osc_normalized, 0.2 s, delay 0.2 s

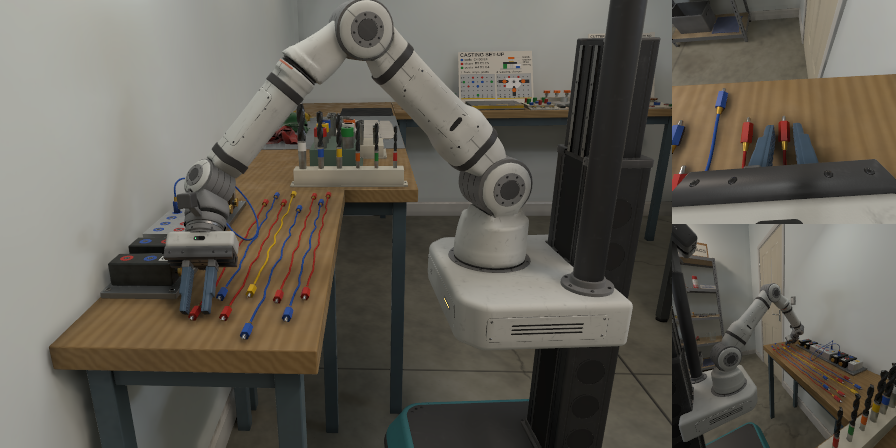R 608 266 16, 3 71 -71, 100 -4 0, 23. Base. Camera 397 1028 411, -2 -94 -33, -100 3 -2

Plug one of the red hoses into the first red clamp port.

[0.000, 0.000, 0.000, 0.000, 0.000, 0.000, 1.00, 0.000, 0.000, 0.000]
